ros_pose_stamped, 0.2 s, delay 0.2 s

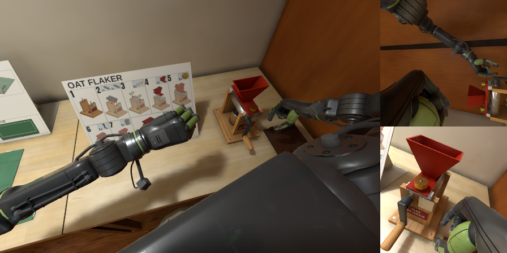R 240 -474 924, 9 32 -94, 97 -25 0, 13, tips 15 27 124, 15 67 125, 6 44 75, -10 40 66, -22 39 60. L 313 -172 1064, 47 -83 -31, 62 56 -55, 0, tips 21 -44 80, 17 -48 125, 6 -44 74, -10 -40 66, -23 -39 60. Base. Head -29 56. Camera 83 -37 1420, 49 -27 -83, -49 -87 0
right_pose: {position: {x: 0.2395, y: -0.4743, z: 0.9244}, orientation: {x: -0.780, y: -0.603, z: -0.133, w: 0.100}}
right_gripper: {position: 0.0132}
right_thumb: {thumb_x: 0.0153, thumb_y: 0.0270, thumb_z: 0.1241}
right_index: {index_x: 0.0150, index_y: 0.0669, index_z: 0.1250}
right_middle: {middle_x: 0.0063, middle_y: 0.0436, middle_z: 0.0746}
right_ring: {ring_x: -0.0100, ring_y: 0.0401, ring_z: 0.0664}
right_little: {little_x: -0.0215, little_y: 0.0390, little_z: 0.0600}
left_pose: {position: {x: 0.3128, y: -0.1720, z: 1.0644}, orientation: {x: 0.177, y: 0.789, z: -0.437, w: 0.393}}
left_gripper: {position: 0.0000}
left_thumb: {thumb_x: 0.0208, thumb_y: -0.0439, thumb_z: 0.0803}
left_index: {index_x: 0.0171, index_y: -0.0483, index_z: 0.1247}
left_middle: {middle_x: 0.0057, middle_y: -0.0439, middle_z: 0.0739}
left_ring: {ring_x: -0.0097, ring_y: -0.0401, ring_z: 0.0662}
left_little: {little_x: -0.0227, little_y: -0.0387, little_z: 0.0601}
base: {forward: 0.0000, left: 0.0000, turn_left: 0.000}
head: {pan: -0.507, tilt: 0.979}

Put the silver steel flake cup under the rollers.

right_pose: {position: {x: 0.2072, y: -0.4720, z: 0.9896}, orientation: {x: -0.822, y: -0.559, z: -0.090, w: 0.062}}
right_gripper: {position: 0.0128}
right_thumb: {thumb_x: 0.0149, thumb_y: 0.0271, thumb_z: 0.1241}
right_index: {index_x: 0.0148, index_y: 0.0669, index_z: 0.1250}
right_middle: {middle_x: 0.0063, middle_y: 0.0437, middle_z: 0.0743}
right_ring: {ring_x: -0.0100, ring_y: 0.0401, ring_z: 0.0665}
right_little: {little_x: -0.0209, little_y: 0.0390, little_z: 0.0594}
left_pose: {position: {x: 0.3114, y: -0.1716, z: 1.0639}, orientation: {x: 0.179, y: 0.790, z: -0.434, w: 0.394}}
left_thumb: {thumb_x: 0.0207, thumb_y: -0.0439, thumb_z: 0.0802}
left_index: {index_x: 0.0165, index_y: -0.0489, index_z: 0.1252}
left_middle: {middle_x: 0.0057, middle_y: -0.0434, middle_z: 0.0746}
left_ring: {ring_x: -0.0098, ring_y: -0.0397, ring_z: 0.0665}
left_little: {little_x: -0.0226, little_y: -0.0382, little_z: 0.0608}
